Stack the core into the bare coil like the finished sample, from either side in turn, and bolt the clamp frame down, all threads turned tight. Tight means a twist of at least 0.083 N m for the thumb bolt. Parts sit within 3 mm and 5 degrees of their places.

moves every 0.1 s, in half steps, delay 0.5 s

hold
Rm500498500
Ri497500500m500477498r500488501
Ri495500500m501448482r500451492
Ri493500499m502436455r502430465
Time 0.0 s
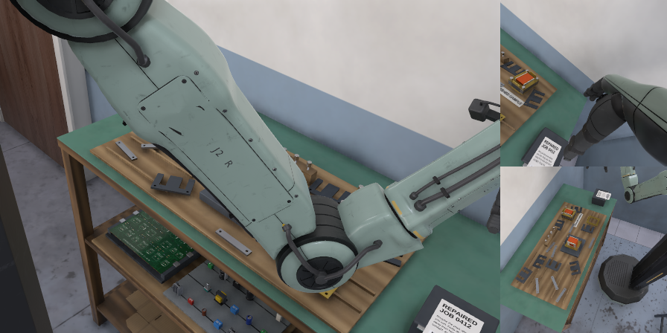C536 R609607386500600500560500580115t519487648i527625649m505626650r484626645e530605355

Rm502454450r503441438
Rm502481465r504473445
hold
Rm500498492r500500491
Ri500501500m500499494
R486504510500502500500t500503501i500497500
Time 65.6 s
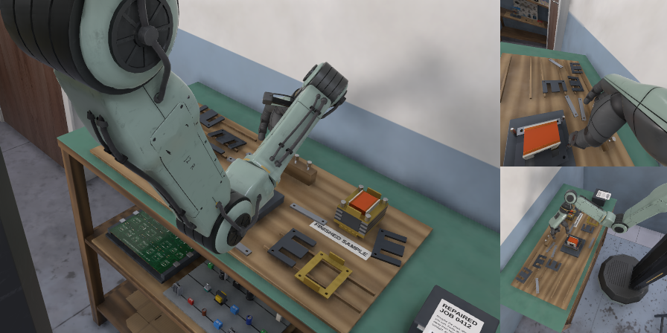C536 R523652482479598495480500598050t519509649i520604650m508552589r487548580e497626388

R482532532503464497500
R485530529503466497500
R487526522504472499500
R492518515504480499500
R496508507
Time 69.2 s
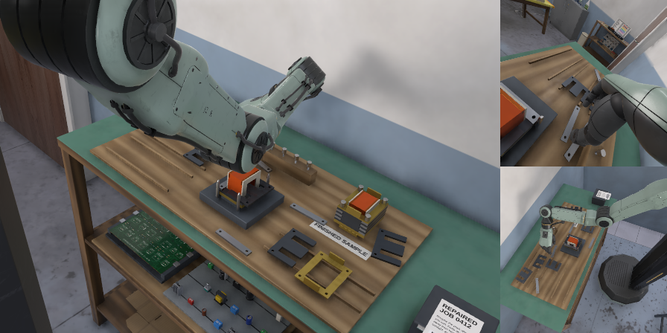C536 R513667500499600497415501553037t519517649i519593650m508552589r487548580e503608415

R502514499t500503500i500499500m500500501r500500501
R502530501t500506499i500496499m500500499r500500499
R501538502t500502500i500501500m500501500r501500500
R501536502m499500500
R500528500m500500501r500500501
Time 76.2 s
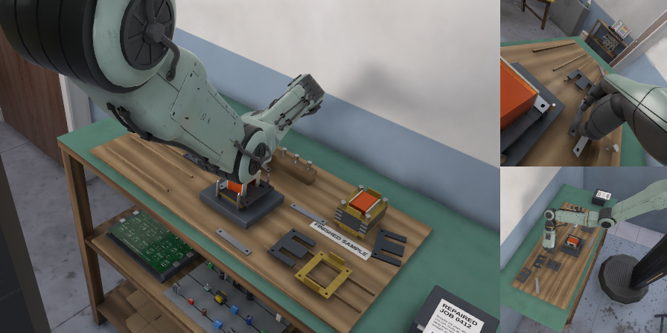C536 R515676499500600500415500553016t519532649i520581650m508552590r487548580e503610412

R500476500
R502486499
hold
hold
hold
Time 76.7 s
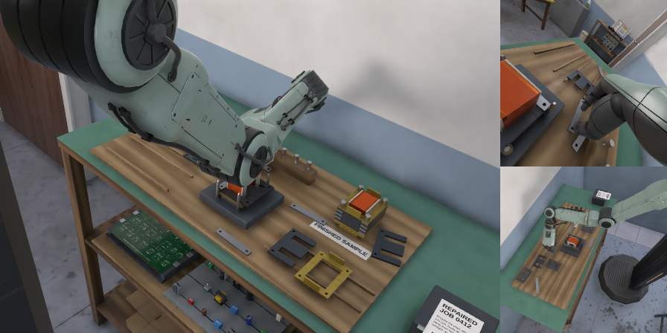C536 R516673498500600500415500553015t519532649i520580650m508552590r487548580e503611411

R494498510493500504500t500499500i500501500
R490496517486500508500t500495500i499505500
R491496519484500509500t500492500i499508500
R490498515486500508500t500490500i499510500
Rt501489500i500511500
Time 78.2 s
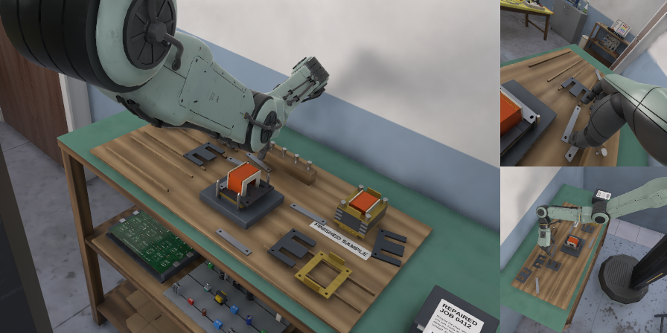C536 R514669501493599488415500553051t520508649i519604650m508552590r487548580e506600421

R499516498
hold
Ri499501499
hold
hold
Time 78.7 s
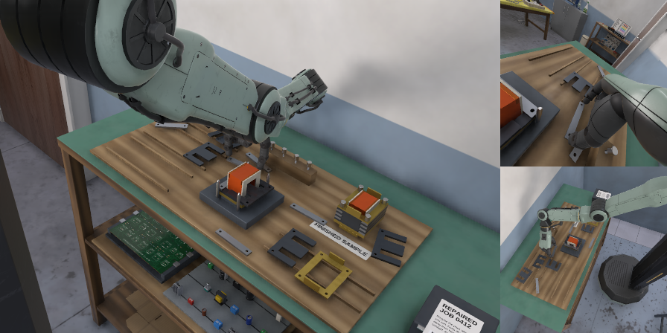C536 R513676501492599489415499553051t520508649i520604650m508552590r487548580e508596423

R500504500
R500492500
R498476501
R498464499
R499466498i500499501
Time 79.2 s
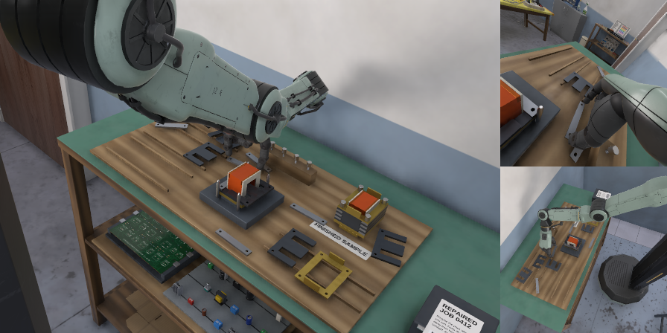C536 R513676501491599490415498553052t519508649i520604649m508552590r487548580e508596423

R500476500
R500490500
hold
hold
R500512500
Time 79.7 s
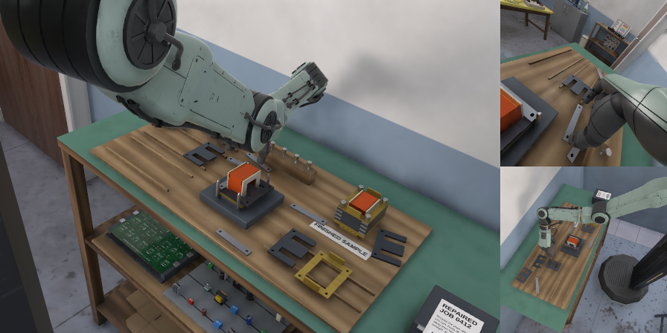C536 R513672501493599489415500553052t519508649i519605649m508552590r487548580e506600421

R500524500
R500532500
R500532500
R500524500
R500516500
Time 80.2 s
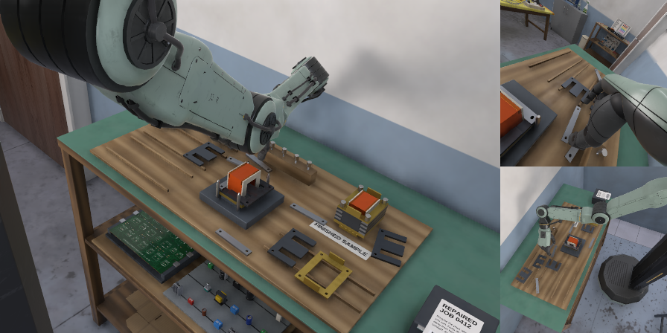C536 R513669501493599488415500553052t519508649i519604650m508552590r487548580e506600421

R501514498
R500516500
R500516500
hold
hold
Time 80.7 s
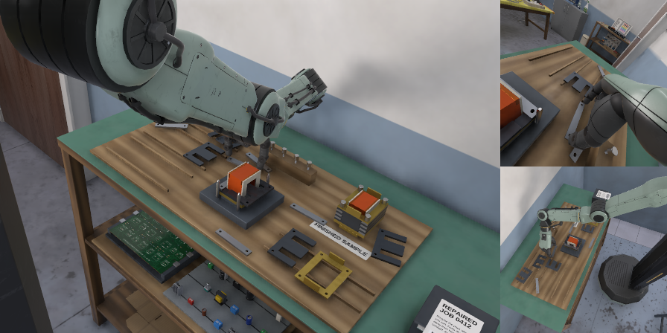C536 R513676501493599488415500553051t519508649i520604650m508552590r487548580e507597423

R499504498
R500492500
R498476501i500500499
R498464499
R499468498
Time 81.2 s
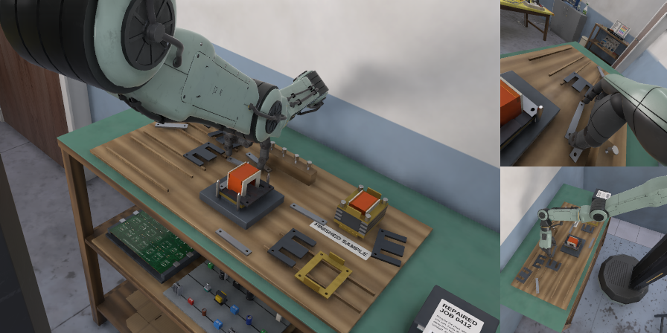C536 R514676501491599490415498553052t519508649i520604650m508552590r487548580e508596424

R500478500i500500501
R500490500
hold
hold
hold
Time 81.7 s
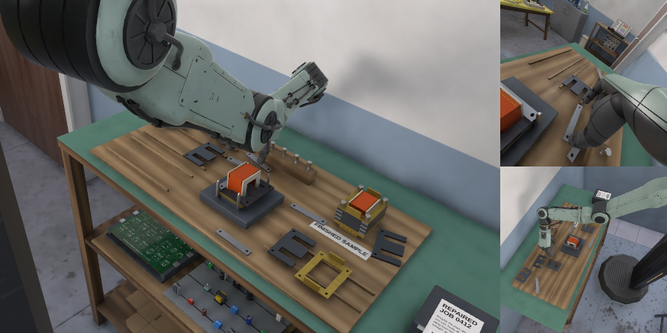C536 R513671501493599489415500553052t519508649i519604649m508552590r487548580e506600421

R499516498
R501534498
R502538499
R501532502
R500522500
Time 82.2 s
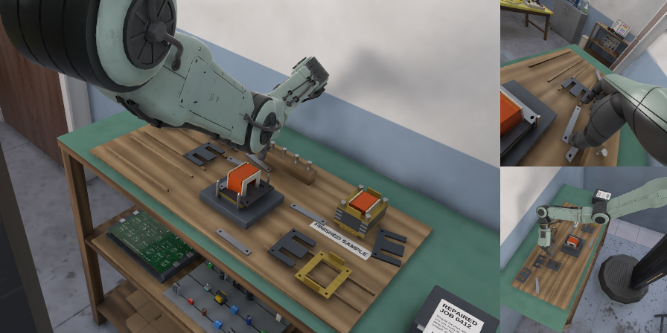C536 R513669501493599488415500553052t519508649i519604650m508552590r487548580e506600421

R499514498
R499516498
hold
Ri500500499
hold
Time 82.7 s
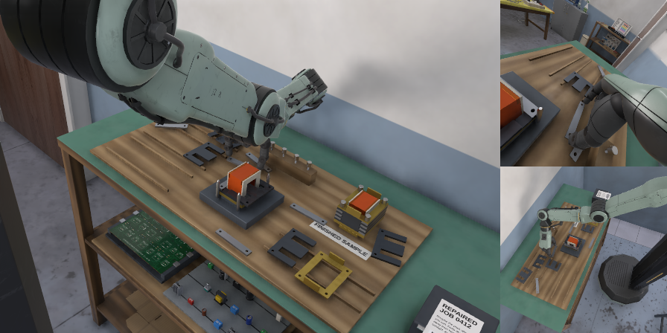C536 R514676501493599488415500553051t519508649i520604650m508552590r487548580e507597423

Rt500501500i499499500
Rt500505500i499496501
Rt500508500i500492501
Rt500504500i500494500
Rt500504500
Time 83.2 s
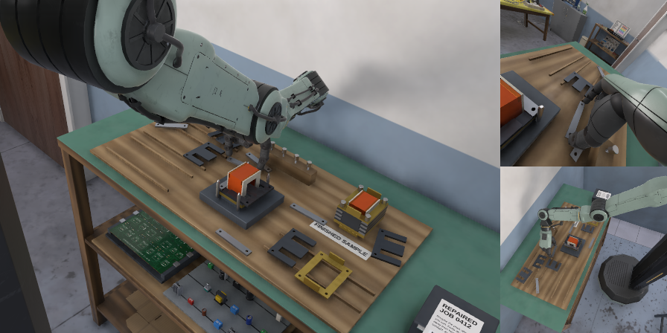C536 R514676501491599490415498553052t519508649i520604650m508552590r487548580e508596423

Rt500503500i500495500
Rt500504500i500494501
Rt500504500
Ri500494500
Rt500501500i500496500
hold
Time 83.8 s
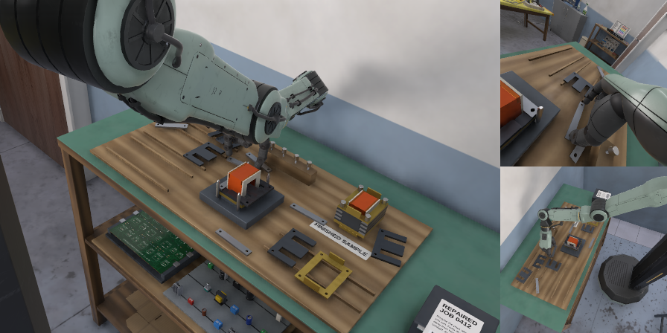C536 R513676501491599490415498553045t520514649i520603650m508552590r487548580e508596423

Ri500494500
Ri500495500
hold
Ri500494500
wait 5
Rt500502500i500496501r500500499
Rt501511499i501487500m500500497r500500497
Rt501520497i502477499m500499496r500500496
Rt502525494i503470496r500500496
Rt501515496m500500496r500500496
Rt499482503i499507501m499501504r500500504
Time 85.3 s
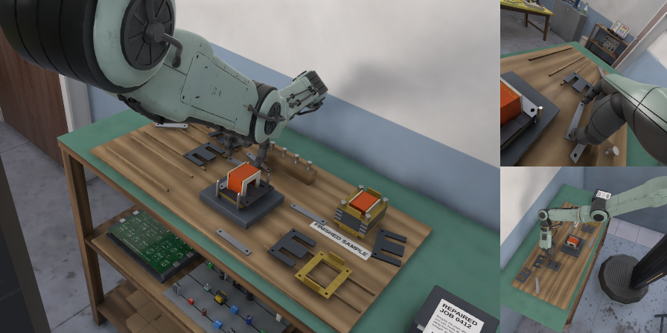C536 R513676501491599490415498553041t520518649i520603650m508552590r487548580e508596423

Ri497521503r500500505
Rt498474504i496524503m500500503
Rt498482501i497516500m500500501
Rt498486500i498509500
Rt499491500
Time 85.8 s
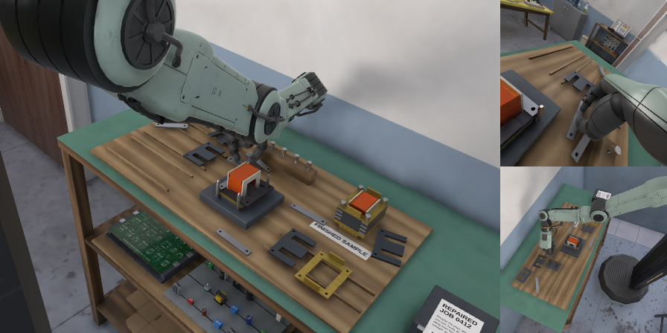C536 R514677501492599489415499553002t521542644i522575646m508552584r487548575e508597423

Rt499499500i500503500
Rt500509500i502491500m500500499r500500499
Rt501520498i503480499m500500496r500500496
Rt502530495i504471496
Rt502530494i503471496m500500496r500500496
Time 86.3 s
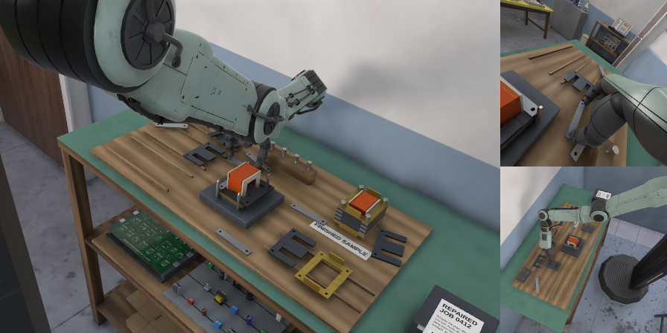C536 R514677501493599489415500553042t520515649i518601650m508552589r487548580e508597423

Rt501513498i502485498m500500496r500500497
Rt499495502i499504501m500500496r500500497
Rt499487504i499512503m500500496r500500497
Rt498482504i498509502m500500496r500501497
Rt498484504m500501508r500500507
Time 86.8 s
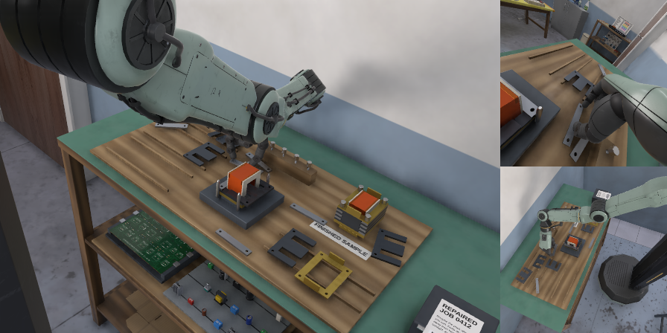C536 R513677501494599488415501553012t521537646i521584648m508552586r487549576e507597423

Rt498484503m500499509r500499507
R501502498t497481502i499504500m500501508r500500507
R501494498t497477501i499507500m500500503r500500502
R501478498t499477500i500510501
R499462498t500488499i500510500
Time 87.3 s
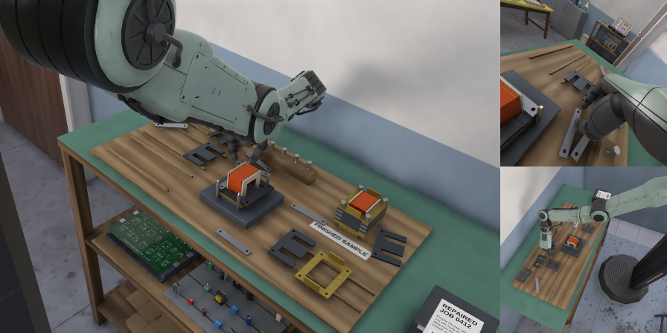C536 R513677501493599489415500553013t521537646i520586650m508552580r487549572e508597423

R498462499t501496500i500511500
R498472501i500508500
R500486500
hold
hold
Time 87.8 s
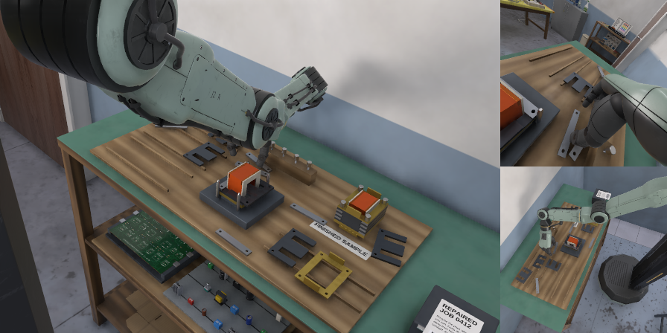C536 R514673501493599488415500553046t518509649i520595650m508552590r487548580e507599422

hold
R514498490500496500500
R526500482500494500500
R528502482502494499500
R523502485502494499500
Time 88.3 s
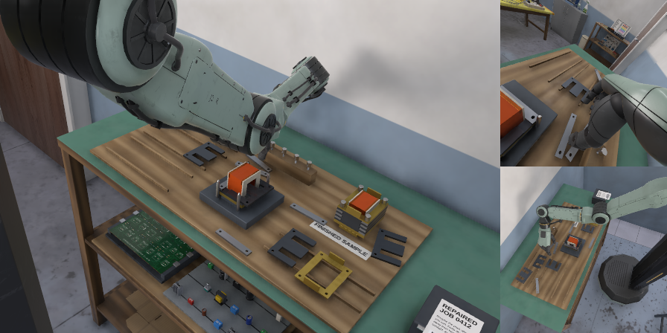C536 R514668501493599488415500553052t519507649i520604650m508552590r487548580e506601421

R512500491
hold
hold
hold
R500514500498500501500
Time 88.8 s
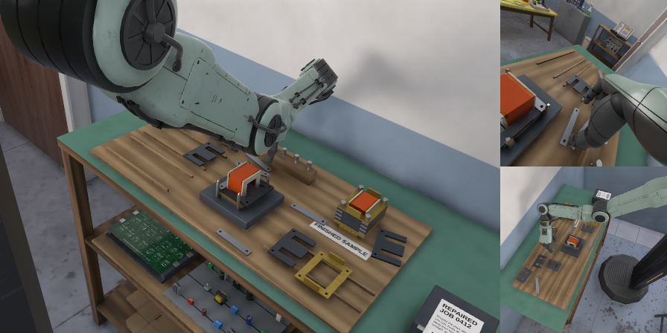C536 R519668498494599489413500549052t519507649i520604650m508552590r487548580e508600420

R500526500
R498530501
R499530502
R500526500
R500518500
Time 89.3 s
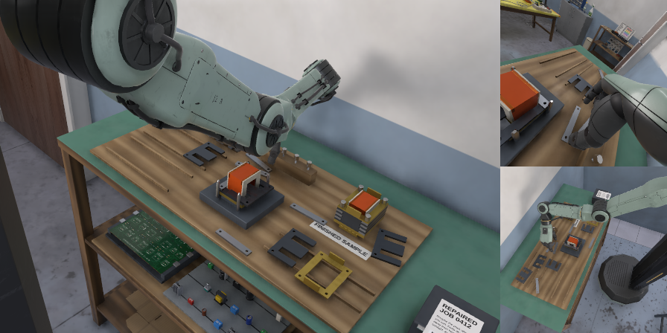C536 R519668497494599489412500548052t519507649i520604650m508552590r487548580e509600419

R500510500
R500506500
R500508500t500501500
hold
R500506500
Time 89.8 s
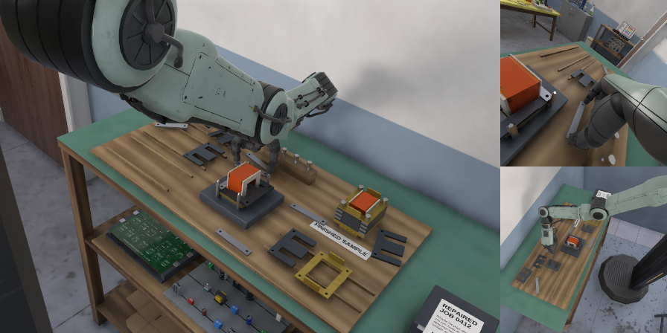C536 R519677497493599488412500548052t519507649i520604650m508552590r487548580e511596422

hold
Rt499503500i499499500
Rt499506500i499495500
Ri499492500
Ri500491500
Rt499505500i500495500
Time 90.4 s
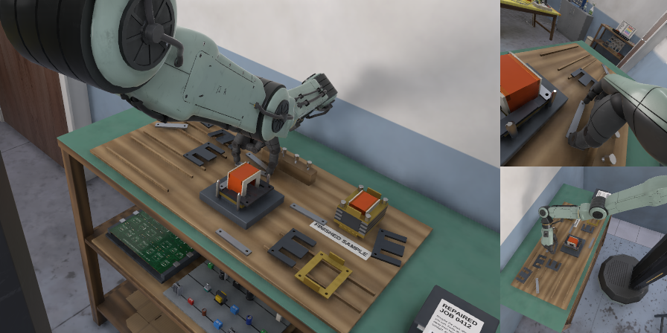C536 R519677497494599488412500548052t520508649i520604650m508552590r487548580e511595423

Rt499500500i501500500
Rt500510500i501490500m500500498r500500499
Rt501521498i502479498m500500496r500500496
Rt501530496i503470496
Rm500500496r500500496
Rm500500496r500500497
Rm500500496r500500497
Rm500500496r500500497
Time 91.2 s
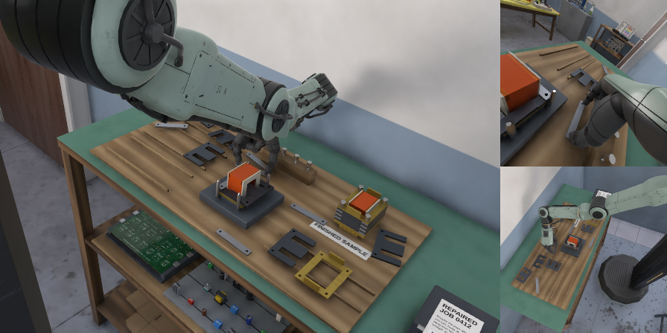C536 R519677497494599489413500548046t520511649i519600650m508552589r487548579e511595423

Rm500500496r500501497
R499506498
R499502498m500500497r500501497
R499496498
R499490498i503471495m500501498r500501498
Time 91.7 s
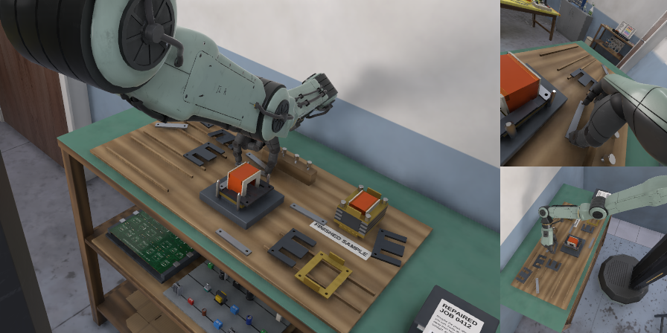C536 R519677497493599489413500548045t520511649i519599650m508552582r487548573e511595423

R499474498
R501462498m500502499r499502499
R502458493498508501500
R503456487498516501500
R503456482498518501500
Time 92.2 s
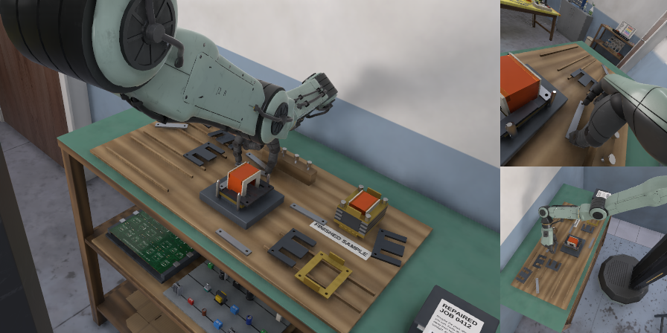C536 R519676497494599488412500548046t519511649i519599650m508552577r487550569e511596422

R504458476498524501500
R505462472499532502500
R506464469499534502500
R507464467497536503500
R508466462497542503500
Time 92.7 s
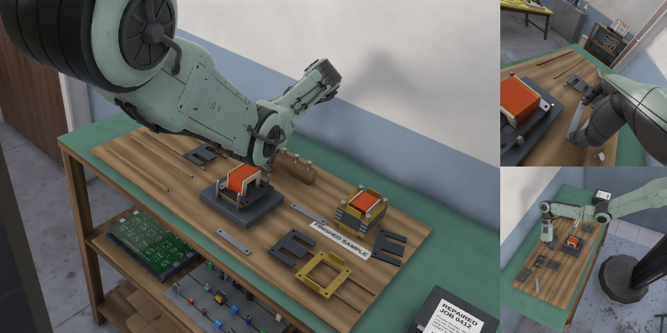C536 R520666495493599488417501555047t519511649i519599650m508554576r486552568e508603417

R507468459499548504500
R508476452499554504500
R510486445497560505500
R511494441497564505500
R511500441499564504500
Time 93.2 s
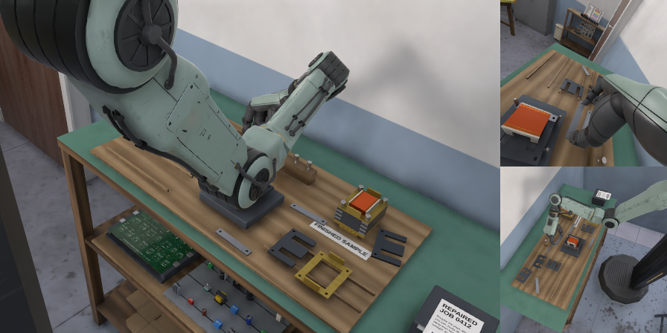C536 R521655487488599490438501579047t519511649i519599650m508554576r486552568e504615404

R509502442499564504500
R509502442499566502500
R509504442499566502500
R509508442501564504500
R508522448501556502500
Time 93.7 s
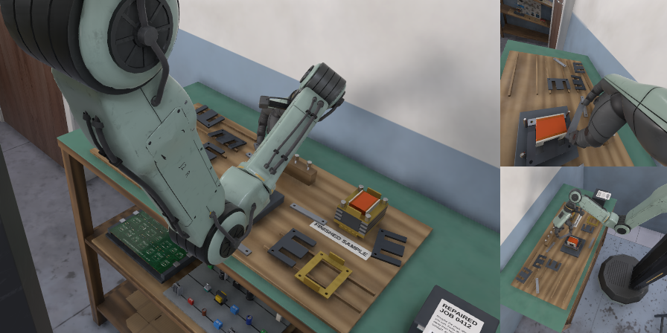C536 R523650474482598497484500599047t519511649i519599650m508554576r486552568e495628384

R505540457500546500500
R503544472500532500500
R503538487500516500500
R501526498
R500512500
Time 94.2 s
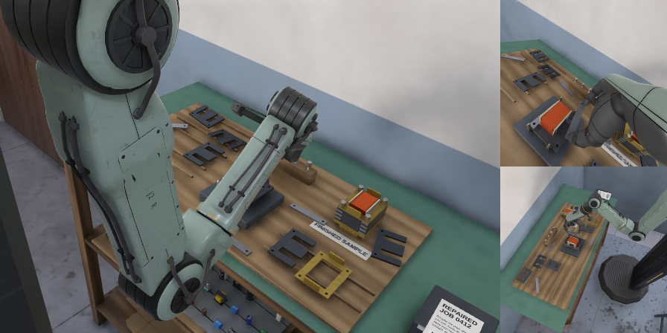C536 R526651457480597512550500586047t519511649i519599650m508554576r486552568e479636364

hold
hold
R498500501
R495506505
R490512509
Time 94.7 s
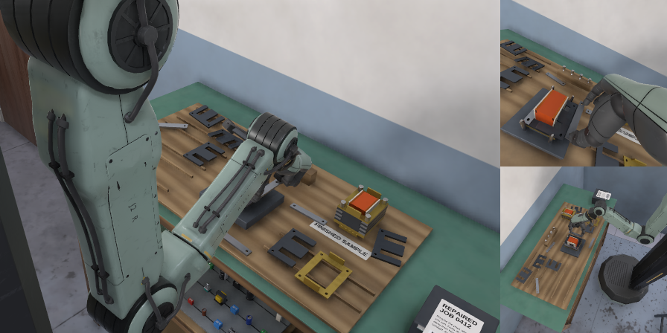C536 R526660452482597516567500574047t519511649i519599650m508554576r486552568e471637354

R487514512
R485514512
R485508512
R488504509
R493504506
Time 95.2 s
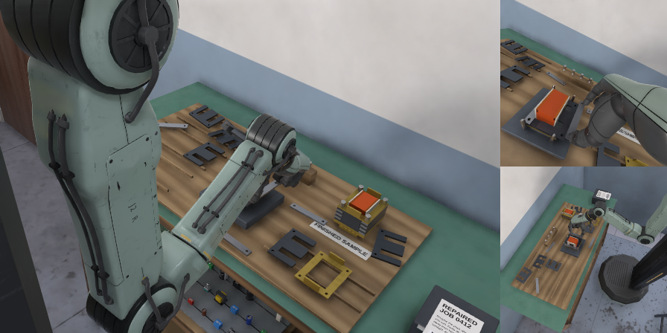C536 R526661453483597516567500575047t519511649i519599650m508554576r486552568e471637353

hold
R499500502
hold
hold
hold
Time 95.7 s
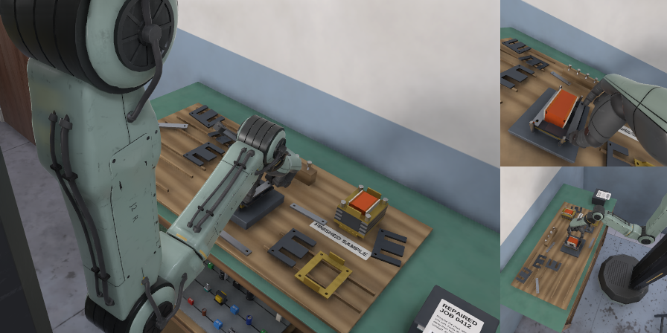C536 R522664456483597516567500575047t519511649i519599650m508554576r486552568e470637353

R501502502t503530496
R500504500t501500500i500502501m500499503r501499502
Rt499478504i498523505m500499505r501499506
Rt498467503i497534504m500497509r501497510
Rt499475501i498530501m500498509r500498509
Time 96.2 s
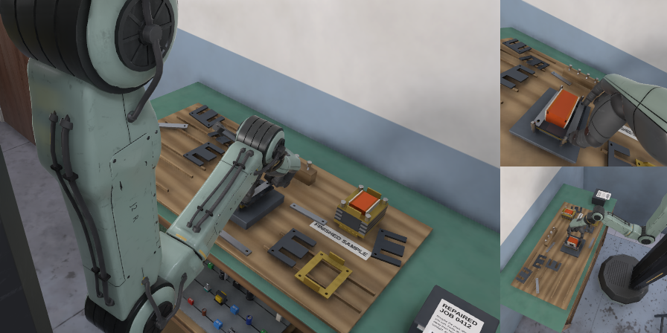C536 R522664456483597516567500575029t519523648i520587649m508554576r486552568e470637353

R500504500498500501500t499485500i499523499m500500507
Ri500507499m500501505r500500503
Ri500499500
R500498500499500498500
R500496500495500495500
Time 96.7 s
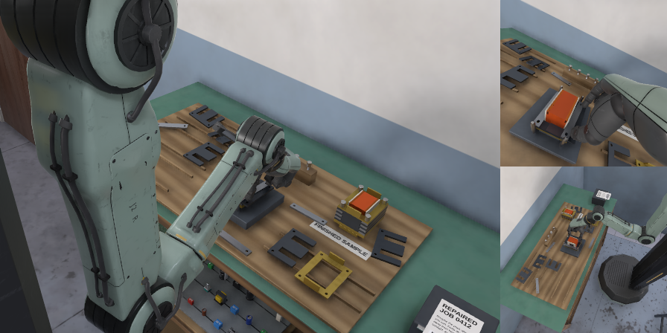C536 R522664456483597516567499575042t520514649i520598651m508552583r487549576e470637353

R500494500491500490500i500499500
R506494498488500487500i500499500
R513496496488500487500
R529502498492500492500
R540510503497500497500
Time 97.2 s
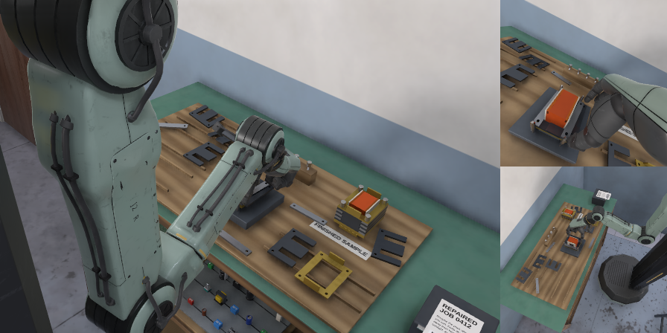C536 R522664456484598515567500575057t519504649i519609650m508552590r487549580e470637353

R542520517
R533524530
R517518533
R502510529
R489504522
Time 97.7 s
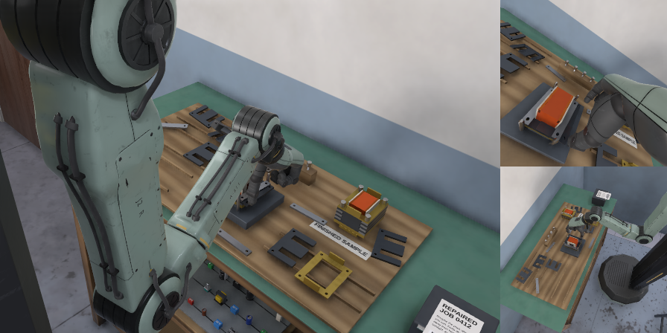C536 R527664455493600506567500575057t519504649i519608650m508552590r487549580e472637357

R486500516
R487498512
R490500509
R491500507t502500499
hold
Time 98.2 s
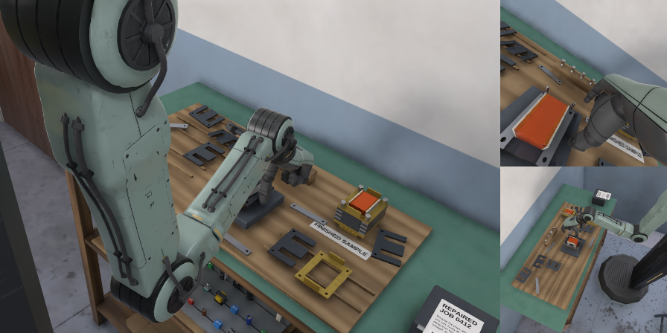C536 R532669463493600505567501575057t519504649i519608650m508552590r487549580e477636363

R499500502
R499500502500500500500t503500500
Rt503501501
hold
R500498500t503504501i500497500
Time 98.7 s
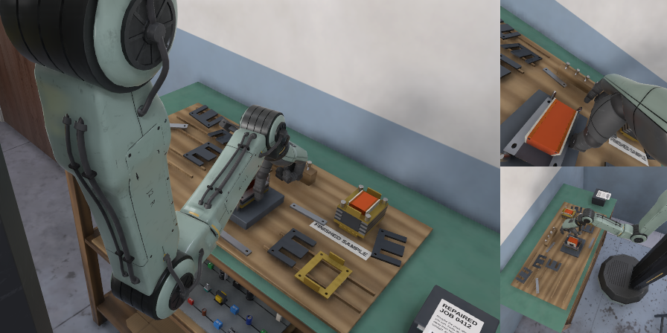C536 R530669465493600506567500575057t518504648i519608650m508552590r487549580e476636364

R505492495t502505500i500496500m500500499
R513482488t502510501i501491501m500500497r500500498
R526468482500498500500t501515500i501486500m500499496r500500496
R539458477t500499500i500501500m500500501r500499500
R559462467499494498500r500500502
R576474460498488499500
R590482457498486499500
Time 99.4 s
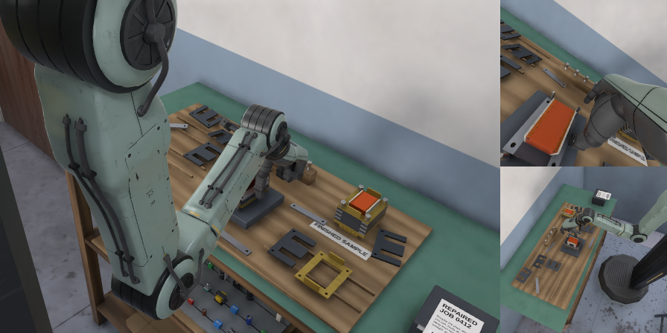C536 R530667465493600506566500575051t519508649i519605650m508552589r487549580e477636364

R597486453498486499500
R599490452499486498500
R597492453499486498500t500499500
R597494453498486499500
R597496453498488499500
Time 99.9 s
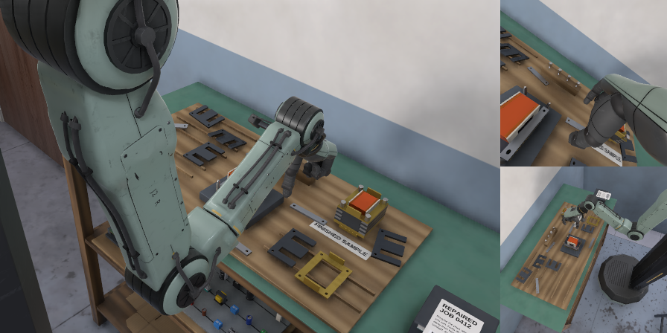C536 R546658456494600505561500579050t520509649i520604650m508552590r487549580e481635366

R593504454499488498500
R586514458499488498500
R564532468499492498500
R538550481499496498500
R514552492499498498500
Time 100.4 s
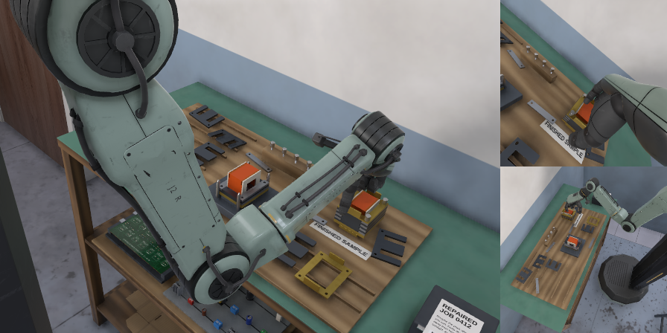C536 R573656442494600503549500587051t520508649i520604650m508552590r487549580e496632369

R502540499
R498522501
R498506501499500498500
hold
hold
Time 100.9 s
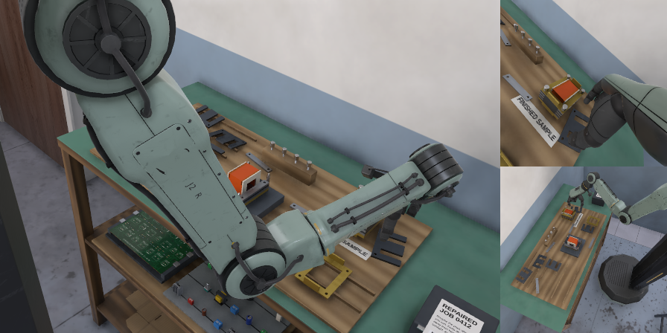C536 R591665433494600503541500591051t520508649i520604650m508552590r487549580e509627369

R500512500
R500526500499502498500
R499532498
R501532498
R502526499
